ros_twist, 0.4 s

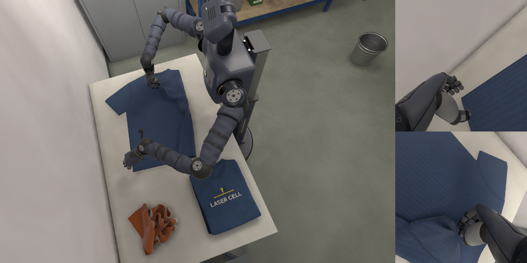R 377 -245 869, -59 -3 -81, 81 4 -59, 0, tips 14 49 120, 19 60 125, 3 57 124, -12 53 122, -28 55 109. L 614 220 874, 0 0 -100, -100 6 0, 50, tips 15 -14 124, 21 -79 125, 4 -80 125, -12 -80 122, -27 -82 109. Base. Camera 362 736 2113, -9 -42 -90, -96 28 -4

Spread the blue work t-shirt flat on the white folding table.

right_twist: {linear: {x: 0.046, y: -0.001, z: -0.044}, angular: {x: 0.01, y: -0.23, z: 0.00}}
right_gripper: {position: 0.000}
right_thumb: {thumb_x: 0.000, thumb_y: 0.000, thumb_z: 0.000}
right_index: {index_x: 0.000, index_y: 0.000, index_z: 0.000}
right_middle: {middle_x: 0.000, middle_y: -0.004, middle_z: -0.001}
right_ring: {ring_x: 0.000, ring_y: 0.000, ring_z: 0.000}
right_little: {little_x: 0.000, little_y: 0.000, little_z: 0.000}
left_twist: {linear: {x: 0.000, y: 0.000, z: 0.000}, angular: {x: 0.00, y: 0.00, z: 0.00}}
left_gripper: {position: 0.050}
left_thumb: {thumb_x: 0.000, thumb_y: 0.000, thumb_z: 0.000}
left_index: {index_x: 0.000, index_y: 0.000, index_z: 0.000}
left_middle: {middle_x: 0.000, middle_y: 0.000, middle_z: 0.000}
left_ring: {ring_x: 0.000, ring_y: 0.000, ring_z: 0.000}
left_little: {little_x: 0.000, little_y: 0.000, little_z: 0.000}
cmd_vel: {linear: {x: 0.000, y: 0.000}, angular: {z: 0.000}}
